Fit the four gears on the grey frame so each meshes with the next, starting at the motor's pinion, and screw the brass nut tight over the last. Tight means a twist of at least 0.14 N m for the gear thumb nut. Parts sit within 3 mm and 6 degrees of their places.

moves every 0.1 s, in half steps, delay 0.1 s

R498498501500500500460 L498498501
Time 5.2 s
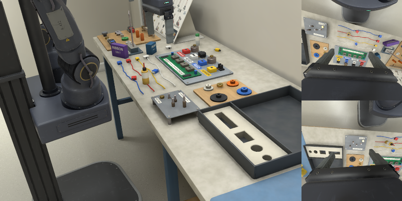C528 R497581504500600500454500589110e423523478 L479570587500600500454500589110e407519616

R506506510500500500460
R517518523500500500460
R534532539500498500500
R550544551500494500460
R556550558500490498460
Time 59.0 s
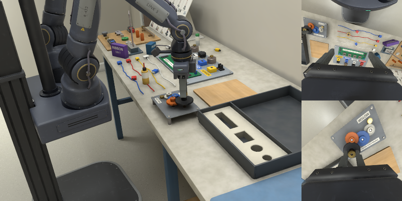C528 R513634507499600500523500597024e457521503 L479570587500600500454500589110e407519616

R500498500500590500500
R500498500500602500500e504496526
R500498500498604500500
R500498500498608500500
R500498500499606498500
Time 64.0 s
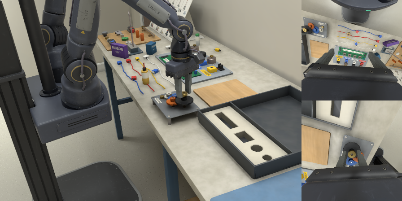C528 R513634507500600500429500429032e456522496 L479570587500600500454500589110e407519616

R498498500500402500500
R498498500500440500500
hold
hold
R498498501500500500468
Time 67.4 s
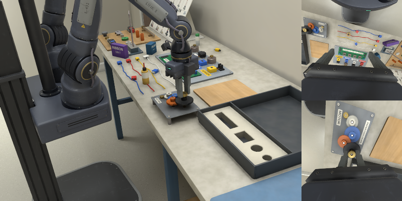C528 R513634507500600500584500554024e458520511 L479570587500600500454500589110e407519616

R500500500500606500500e508502545
R500500500499606498500
R498500500498606500500
R498500500500604500500
R498500500499604498500
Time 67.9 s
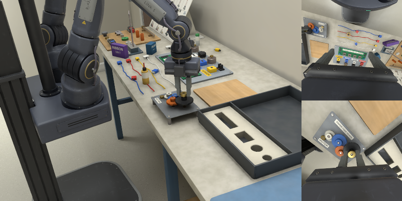C528 R513634507499600500590501457024e459521522 L479570587500600500454500589110e407519616

R498500500498608500500
R498500500500604500500
R498500500498604500500
R498500500498602500500
R498500500500600500510e517534568
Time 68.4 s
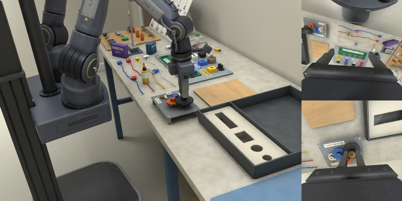C528 R513634507500600500513500401024e462525538 L479570587500600500454500589110e407519616

R498500500500560500508
hold
hold
hold
hold
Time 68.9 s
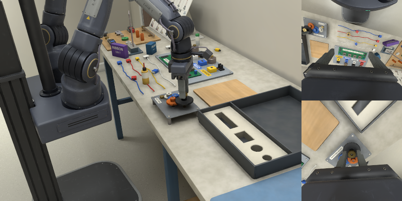C528 R513634507500600500466500406032e464529547 L479569587500600500454500589110e407519616

R498498501498492500500
R498498501500456500500
R498498501500416500500
R498498500500398500500
R496498499500396500500
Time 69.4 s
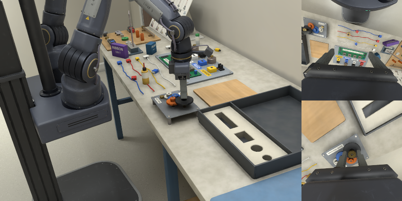C528 R513634507500600500499500400032e463527542 L479570587500600500454500589110e407519616

R498498500500396500500
R498498500500396500500
R498498500500394500500
R498498501500394500500
R498498501500396500500
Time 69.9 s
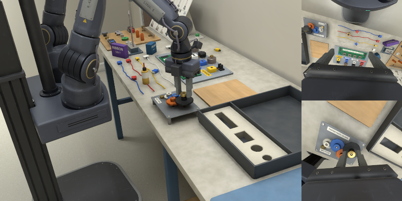C528 R513634507500600500584500445032e460521526 L479570587500600500454500589110e407519616

R498498500500396500500
R498498500500394500500
R498498501500396500500
R498498501500394500500
R498500501500396502500
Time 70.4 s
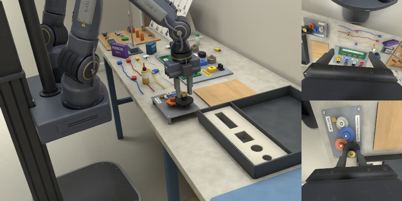C528 R513634507500600500591500541032e458520513 L479570587500600500454500589110e407519616

R498500500500396502500
R498498500500396500500
R498498501500396500500
R498498501500396500500
R498498500500396500500
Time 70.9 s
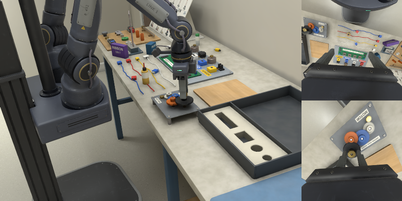C528 R513635507500600499515501599032e457521505 L479570587500600500454500589110e407519616

R496498499500396500500
R498498501500396500500
R498498501500396500500
R498498500500396500500
R498498501500394500500
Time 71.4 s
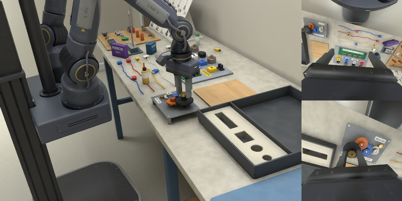C528 R513634507500600500425500566032e457521501 L479570587500600500454500589110e407519616

R498498501500394500500
R498498501500394500500
R498498500500394500500
R498498500500396500500
R498498501500396500500
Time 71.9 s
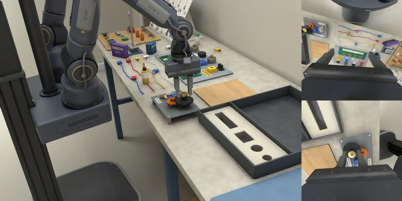C528 R513634507500600500404500471032e457522497 L479570587500600500454500589110e407519616

R498498501500394500500
R498498500500396500500
R498498500500404500500
R498498501500440500500
R498498501500480500500
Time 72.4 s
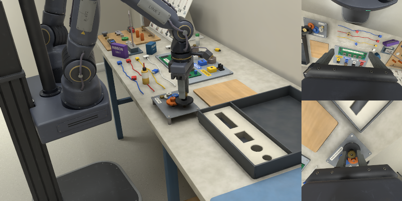C528 R513634507500600500471500404032e457523495 L479570587500600500454500589110e407519616

hold
R498498500500500498468
hold
hold
hold
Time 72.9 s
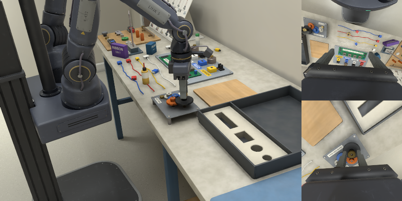C528 R513634507500600500479500402032e456523495 L479570587500600500454500589110e407519616

hold
hold
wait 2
R498498501500546500500
R498498501500590500500e505496515
R498498501500604500500
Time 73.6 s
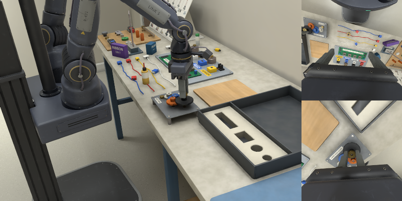C528 R513634507500600500456500410024e456523495 L479570587500600500454500589110e407519616

R498500501500606500500
R498500501500606500500
R498500501500608500500
R498500501500606500500
R498500501500606500500
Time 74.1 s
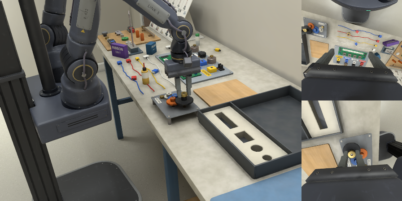C528 R513634507500600500401500489024e457522498 L479570587500600500454500589110e407519616

R500500502500606500500
R500500502500606500500
R500500502500606500500
R500500502500606500500
R500500502500606498500
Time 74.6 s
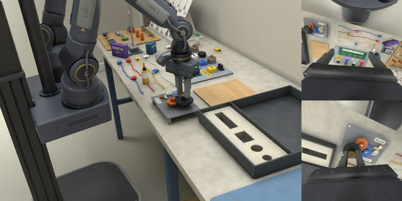C528 R513634507499600500437500578024e457521501 L479570587500600500454500589110e407519616

R500500502500608498500
R500500500500606500500
R500500500500608500500e504498528
R500500500499606498500
R500500500499604498500
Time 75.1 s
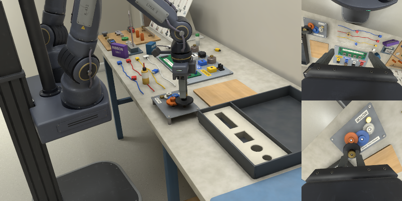C528 R513634507499600500534500594024e458520506 L479570587500600500454500589110e407519616

R500500500500606500500
R500500500500606500500
R500500500498608500500
R500500500498606500500
R500500500498606500500
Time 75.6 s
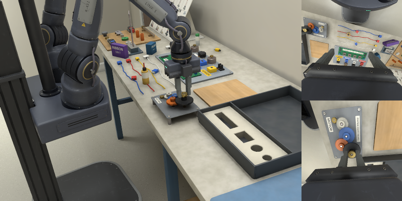C528 R513635507500600500598500522024e458520514 L479570587500600500454500589110e407519616

R498500500498608500500
R498500500498608500500
R498500500500604500500
R498500500500588498500
R498500500498568500500
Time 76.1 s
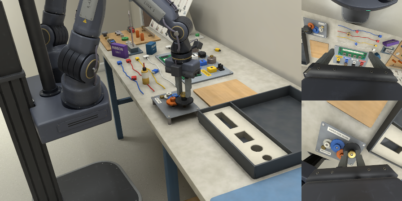C528 R513635507500600500572500430024e460521526 L479570587500600500454500589110e407519616

R498500500498560500500
R498500500500558500500
R498500500500558500500
R498500500498560500500
R498500500498560500500
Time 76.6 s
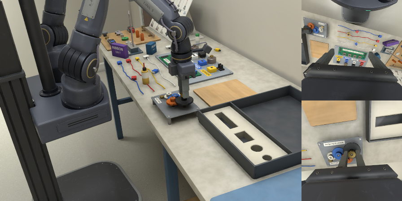C528 R513635507500600500522500402024e462524536 L479570587500600500454500589110e407519616

R498500500500554500500
R498500501500534500500
hold
hold
R496498501500502500510
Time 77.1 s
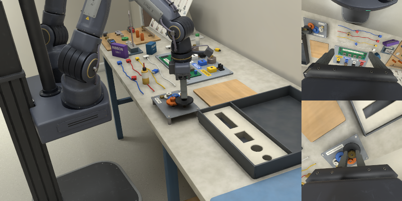C528 R513635507500600500491500400024e463527542 L479570587500600500454500589110e407519616

hold
hold
hold
R498498500
hold
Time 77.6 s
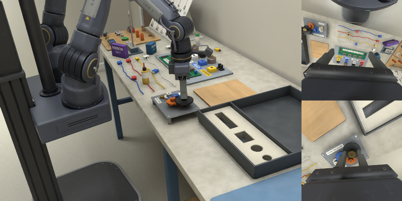C528 R513635507500600500490500401034e463527543 L479569587500600500454500589110e407519616

R498496500
R498478500
R498456501500500500540
R493430503500500500540
R489412502500498500540
R482408500500498500540
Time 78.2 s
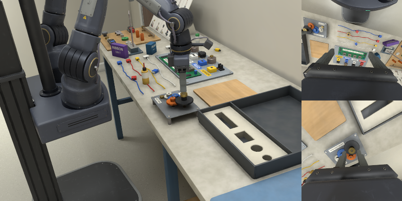C528 R513626507500600500490500401034e457524543 L479570587500600500454500589110e407519616

R473414500500500500540
R473430502500500500540
R477452501500500500533
R486476499
hold
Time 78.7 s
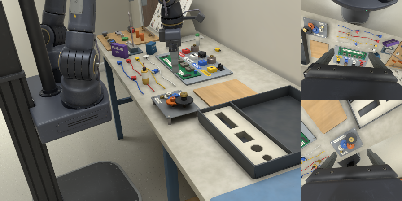C528 R507605507501600500490500400106e443520544 L479569587500600500454500589110e407519616

hold
hold
R498498501
hold
hold
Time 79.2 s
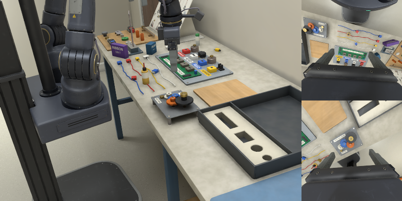C528 R507605507500600500490500400110e443520544 L479570587500600500454500589110e407519616

hold
hold
hold
hold
hold
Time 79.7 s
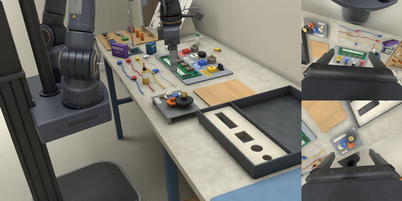C528 R507605507500600500490500400110e442520544 L479570587500600500454500589110e407519616

done
